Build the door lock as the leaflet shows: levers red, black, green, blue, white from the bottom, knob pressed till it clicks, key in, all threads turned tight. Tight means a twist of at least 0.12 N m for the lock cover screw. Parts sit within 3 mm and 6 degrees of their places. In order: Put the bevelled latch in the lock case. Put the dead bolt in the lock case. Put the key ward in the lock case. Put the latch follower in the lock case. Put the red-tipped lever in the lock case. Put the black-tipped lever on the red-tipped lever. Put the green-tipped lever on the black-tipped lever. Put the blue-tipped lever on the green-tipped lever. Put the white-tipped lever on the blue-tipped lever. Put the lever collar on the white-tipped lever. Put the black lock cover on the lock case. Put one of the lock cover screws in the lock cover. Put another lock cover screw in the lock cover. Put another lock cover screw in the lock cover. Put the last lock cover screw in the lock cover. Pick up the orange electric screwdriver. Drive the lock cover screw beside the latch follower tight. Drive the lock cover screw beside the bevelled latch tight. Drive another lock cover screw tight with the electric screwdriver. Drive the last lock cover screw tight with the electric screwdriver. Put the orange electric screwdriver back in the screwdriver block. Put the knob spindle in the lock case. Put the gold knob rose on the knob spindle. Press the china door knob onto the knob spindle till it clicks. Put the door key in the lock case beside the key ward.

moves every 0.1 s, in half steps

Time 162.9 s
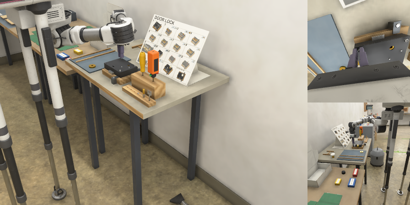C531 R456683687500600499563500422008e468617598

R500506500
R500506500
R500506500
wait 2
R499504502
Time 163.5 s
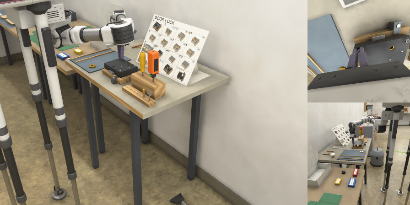C531 R456683687500600500563500422008e468617598

R499502502
hold
R498500499
hold
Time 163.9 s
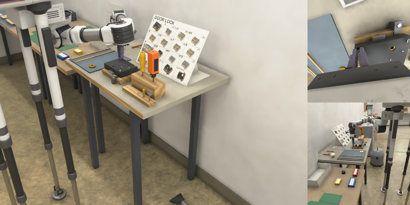C531 R456683687500600500563500422008e468617598

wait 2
R501502498
R501504498
R500504500
hold
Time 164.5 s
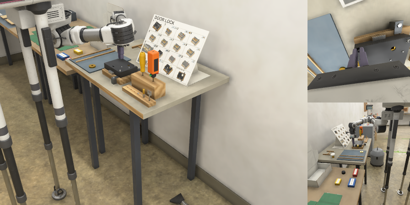C531 R456684687500600500563500422008e468617598

hold
R500500500500500500510
R500500500500500500505
hold
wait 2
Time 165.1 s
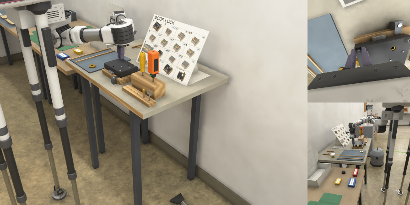C531 R456684687500600500563500422015e468617598

hold
hold
hold
R500484500
R500464500
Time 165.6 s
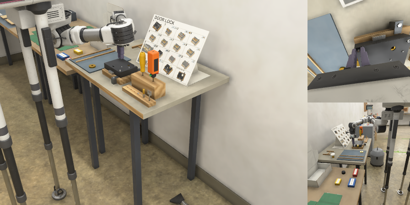C531 R456683687500600500563500422013e468617598

R500442500
R500432500
R500444500
R500468500
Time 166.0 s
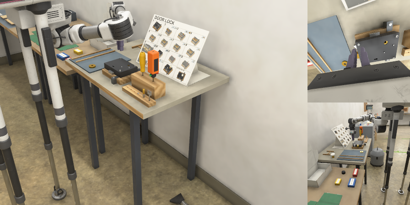C531 R456671687500600500563500422013e466611597

R500488500
hold
R500500500
hold
B499499500
B492495500
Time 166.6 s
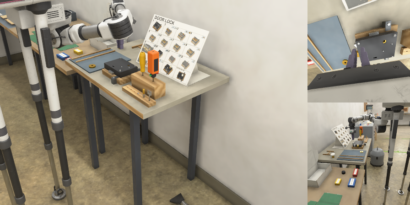C531 R456669687500600500563500422013e466610597

B479487500
B468480500
B464478500
B469481500
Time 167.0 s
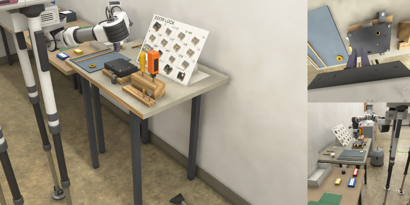C531 R451669674500600500563500422013e462610585

B483489500
hold
hold
hold
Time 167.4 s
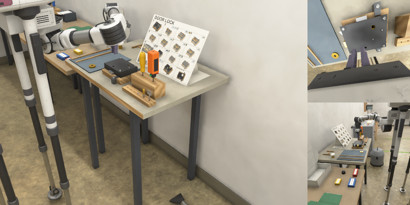C531 R450669670500600500563500422013e460610580

hold
hold
hold
R506500489500504500505
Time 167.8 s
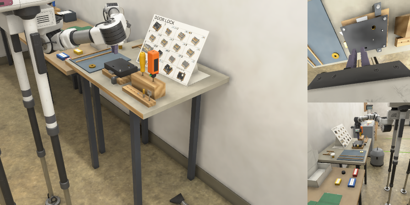C531 R450669670500600500563500422013e460610580

R514496473500510500500
R527492445500518500500
R539488421500526500500
R548486403500532500500
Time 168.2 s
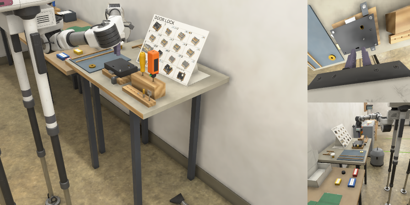C531 R455668659500600500553500415018e453610569

R552484394500536500500
R555484391500538500500
R555484391500538500500
R557484392498536499500e428510439
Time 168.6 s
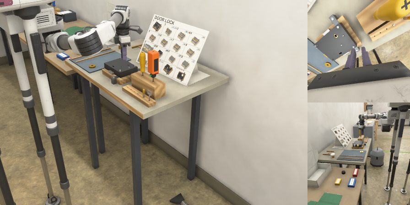C531 R466664637500600501528501404018e437611551

R555486391498536499500
R558488390498538499500
R555494393500540500500
R547516407500534500500
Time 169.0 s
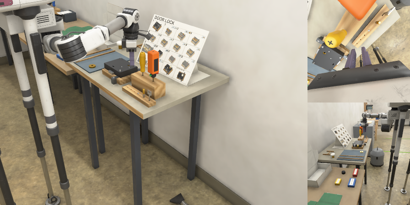C531 R478662614500600501501501400018e424613542

R537542427498526499500
R523566454498514499500
R512578479
R503584492
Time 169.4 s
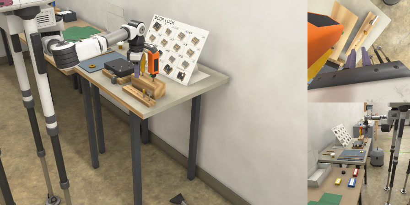C531 R483674603500600500489500401018e419619538

R501582498
R499562502500500500500
R499538502
R499516502
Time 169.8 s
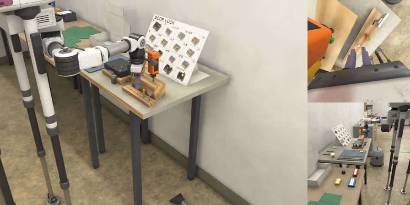C531 R483687602500600500489500401018e420625538

R500504500
hold
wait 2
R500510500
R500522500
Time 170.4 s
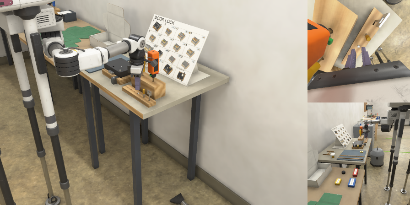C531 R483688602500600500489500401018e420626538

R502530501
R503530500e503520500
R503524500e502520501
R500516500
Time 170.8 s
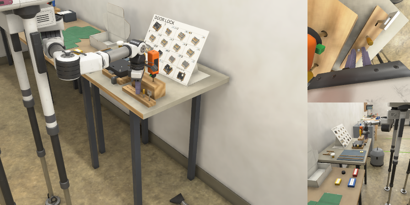C531 R483694602500600500489500401018e420630538

hold
hold
R500500500500500500482
hold
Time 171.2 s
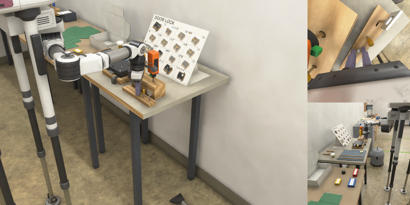C531 R483695602500600500489500401018e420630538

hold
hold
hold
hold
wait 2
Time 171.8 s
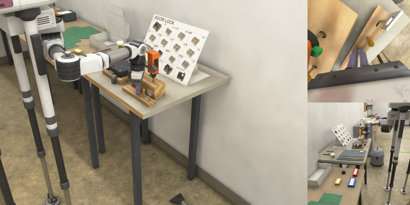C531 R483695602500600500489500401008e420630538

hold
hold
R500484500
R500462500
